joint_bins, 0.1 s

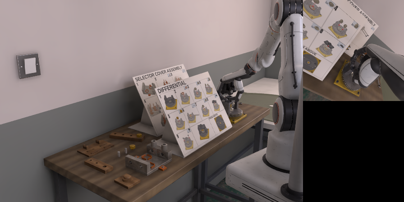R joints 43 19 108 43 49 -109, 573 -290 962, 8 2 -100, 97 24 8, 0, tips 12 56 155, 35 76 157, 9 63 99, -14 58 88, -31 58 79. Torso joints 516. Base. Camera -458 970 1457, 77 -57 -29, -60 -80 -2

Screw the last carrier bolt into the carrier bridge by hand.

128 128 128 128 128 128 0 128 127 127 126 129 127 128 128 128 128 128 128 128 128 128 128 128 128 128
